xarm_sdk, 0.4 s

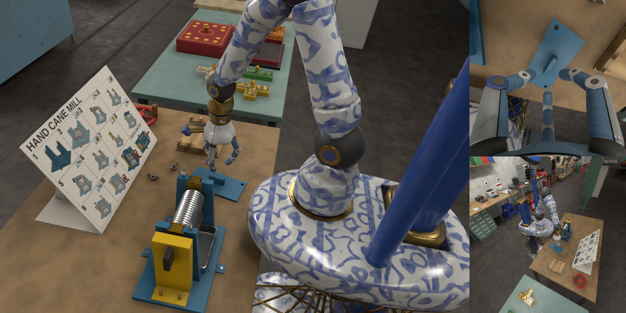R 349 -131 103, -1 -1 -100, -19 -98 1, 44, tips 0 -30 147, 26 15 146, -26 15 146. Base. Camera 208 660 807, 9 -76 -65, -98 -18 8
arm.set_servo_cartesian([348.7, -131.0, 102.7, 179.4, 0.7, -10.8])
arm.set_gripper_position(263)
arm.move_thumb(0.0, -30.3, 146.9)
arm.move_index(25.9, 14.6, 146.3)
arm.move_middle(-25.9, 15.0, 146.5)
base.move(0.0, 0.0, 0.0)

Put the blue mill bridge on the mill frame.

arm.set_servo_cartesian([348.0, -138.7, 80.5, 180.0, 0.7, -12.0])
arm.set_gripper_position(264)
arm.move_index(25.1, 14.6, 146.4)
arm.move_middle(-26.3, 15.1, 146.4)
